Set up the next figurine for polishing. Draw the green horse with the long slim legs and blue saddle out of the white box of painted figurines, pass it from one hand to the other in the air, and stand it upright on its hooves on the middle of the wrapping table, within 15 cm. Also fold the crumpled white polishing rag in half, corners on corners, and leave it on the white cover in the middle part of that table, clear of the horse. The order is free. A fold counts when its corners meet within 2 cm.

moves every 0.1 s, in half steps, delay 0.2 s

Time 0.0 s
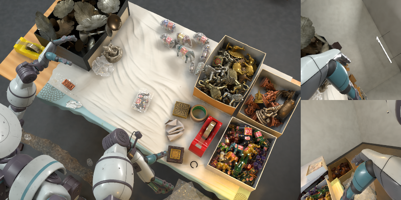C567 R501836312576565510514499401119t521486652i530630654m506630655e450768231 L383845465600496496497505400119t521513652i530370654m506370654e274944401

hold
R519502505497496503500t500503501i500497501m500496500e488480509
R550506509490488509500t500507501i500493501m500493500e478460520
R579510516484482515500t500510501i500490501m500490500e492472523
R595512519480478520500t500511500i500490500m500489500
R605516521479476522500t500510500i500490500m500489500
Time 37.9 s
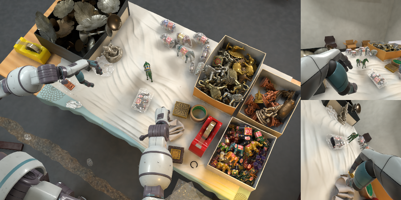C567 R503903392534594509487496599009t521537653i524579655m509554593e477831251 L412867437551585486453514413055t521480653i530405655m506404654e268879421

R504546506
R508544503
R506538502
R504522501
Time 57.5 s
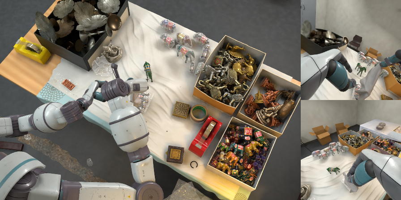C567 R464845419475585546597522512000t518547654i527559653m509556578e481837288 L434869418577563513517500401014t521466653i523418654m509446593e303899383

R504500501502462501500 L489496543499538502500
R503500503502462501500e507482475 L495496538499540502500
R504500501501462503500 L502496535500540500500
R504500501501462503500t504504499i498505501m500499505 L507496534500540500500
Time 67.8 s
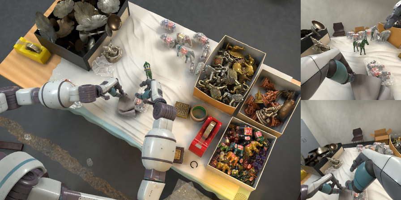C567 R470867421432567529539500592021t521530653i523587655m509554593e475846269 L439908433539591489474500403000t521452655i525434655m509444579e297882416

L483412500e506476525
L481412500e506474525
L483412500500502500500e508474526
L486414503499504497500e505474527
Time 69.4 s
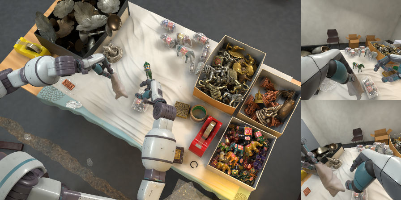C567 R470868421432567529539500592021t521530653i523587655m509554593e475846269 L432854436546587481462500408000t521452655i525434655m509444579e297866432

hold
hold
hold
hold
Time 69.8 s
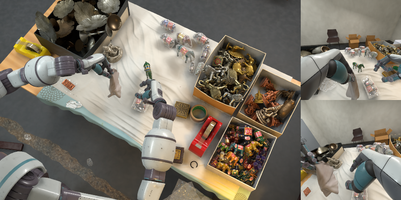C567 R470867421432567529539500592021t521530653i523587655m509554593e475846269 L432854436546587481462500408000t521452655i525434655m509444579e297866432

hold
hold
hold
R497494508503490497500i500499500
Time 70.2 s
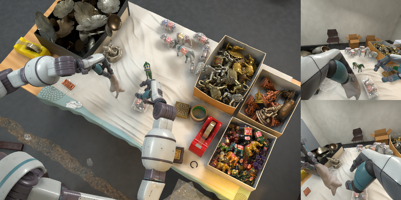C567 R470867421432567529539500592021t521530653i523587655m509554593e475846269 L432854436546587481462500408000t521452655i525434655m509444579e297866432

R496486518506480494500t500503501i500496500
R493480525508472490500
R492480527508468488500t500504500
R492478527508466488500t500503499i500496499
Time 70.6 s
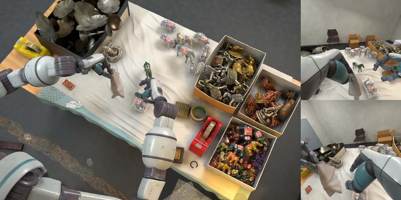C567 R469866422431568526533497594020t521530653i523586655m509554593e475847273 L432854436546587481462500408000t521452655i525434655m509444579e297866432

R492478529508468488500t500502500i500499500
R492478529511468487500
R490478528511468487500
R491478526508468488500
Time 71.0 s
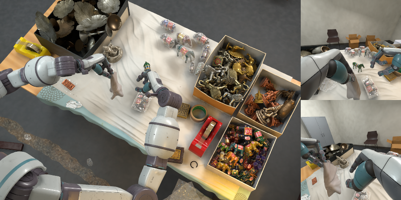C567 R468862428433573514510489599013t521534653i523581655m509554593e475849286 L432854436546587481462500408000t521452655i525434655m509444579e297866432

R491478526507466488500
R486482527507466488500
R482484527507466488500
R474490525502468488500
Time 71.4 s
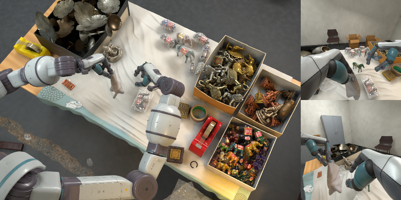C567 R467858433438578504485483597014t521534654i523582655m509554593e474848301 L432854436546587481462500408000t521452655i525434655m509444579e297866432

R468494525500466487500
R464498523500466487500
R464498523500468487500
R469498521500470489500
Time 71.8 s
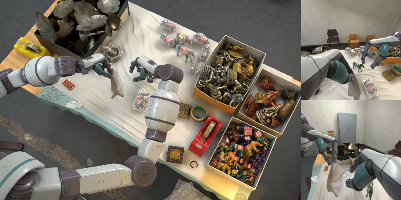C567 R462856438446584492460483590014t521534654i523582655m509554593e473845316 L432854436546587481462500408000t521452655i525434655m509444579e297866432

R475498516500476489500
R484498509498486493500
hold
hold
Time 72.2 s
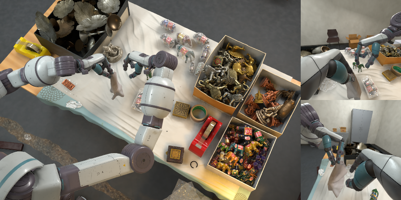C567 R456856441456588482441487580014t521534654i523582655m509554593e471842328 L432854436546587481462500408000t521452655i525434655m509444579e297866432

R503500499
hold
hold
R500500500
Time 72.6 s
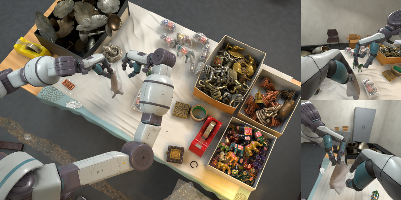C567 R455856442457588480439488578014t521534654i523582655m509554593e470841330 L432854436546587481462500408000t521452655i525434655m509444579e297866432

hold
hold
hold
hold
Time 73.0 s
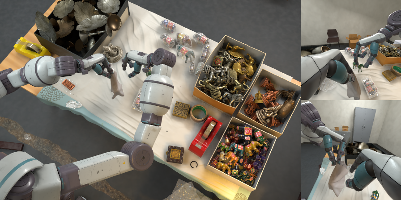C567 R455856442457588480439488578014t521534654i523582655m509554593e470841330 L432854436546587481462500408000t521452655i525434655m509444579e297866432

hold
hold
hold
hold
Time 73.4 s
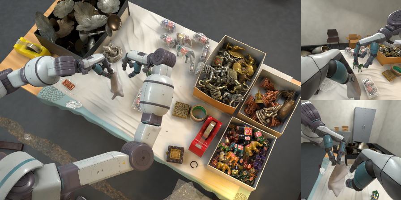C567 R455856442457588480439488578014t521534654i523582655m509554593e470841330 L432854436546587481462500408000t521452655i525434655m509444579e297866432

hold
hold
hold
hold
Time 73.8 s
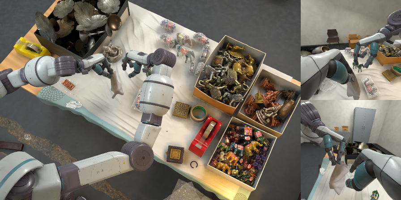C567 R455856442457588480439488578014t521534654i523582655m509554593e470841330 L432854436546587481462500408000t521452655i525434655m509444579e297866432

hold
hold
hold
hold
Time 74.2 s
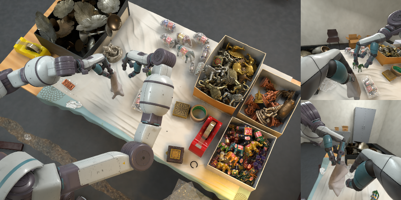C567 R455856442457588480439488578014t521534654i523582655m509554593e470841330 L432854436546587481462500408000t521452655i525434655m509444579e297866432

hold
hold
hold
hold
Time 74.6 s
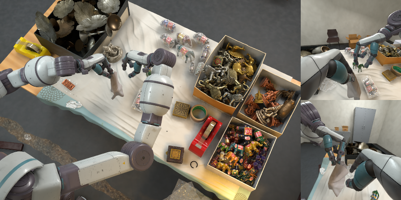C567 R455856442457588480439488578014t521534654i523582655m509554593e470841330 L432854436546587481462500408000t521452655i525434655m509444579e297866432

hold
hold
hold
hold
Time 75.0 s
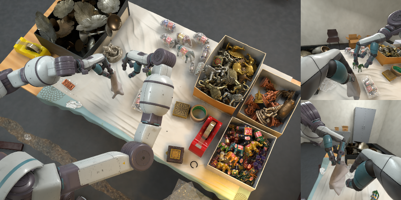C567 R455856442457588480439488578014t521534654i523582655m509554593e470841330 L432854436546587481462500408000t521452655i525434655m509444579e297866432

hold
hold
hold
hold
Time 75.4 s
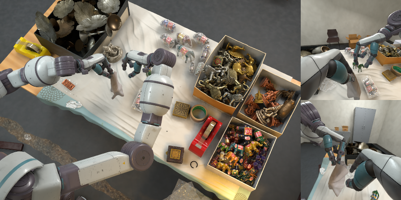C567 R455856442457588480439488578014t521534654i523582655m509554593e470841330 L432854436546587481462500408000t521452655i525434655m509444579e297866432

hold
hold
hold
hold
hold
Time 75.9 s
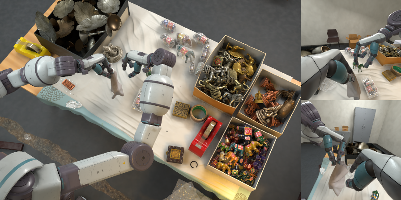C567 R455856442457588480439488578014t521534654i523582655m509554593e470841330 L432854436546587481462500408000t521452655i525434655m509444579e297866432

hold
hold
hold
hold
hold
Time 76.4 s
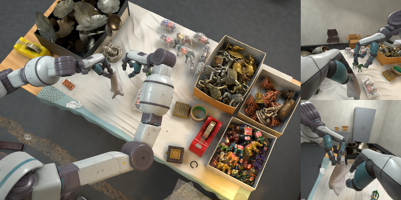C567 R455856442457588480439488578014t521534654i523582655m509554593e470841330 L432854436546587481462500408000t521452655i525434655m509444579e297866432

hold
hold
R489518524494498506500e490496528
R481536546485498512500e473494563
R475548559482498515500e461496579
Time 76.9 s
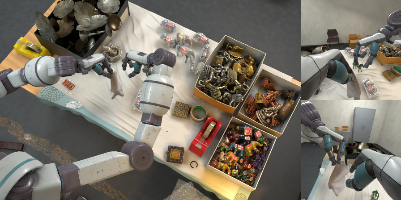C567 R455856442457588480439488578014t521534654i523582655m509554593e470841330 L432854436546587481462500408000t521452655i525434655m509444579e297866432

R477544553483498513500 L501500504
R485528531489498507500 L500500500
R494508511
hold
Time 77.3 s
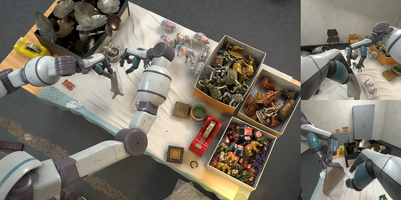C567 R450865453449580469439491579014t521534654i523582655m509554593e463840344 L432855437546587481462500408000t521452655i525434655m509444579e297866432

R499498497
R500502500
hold
hold
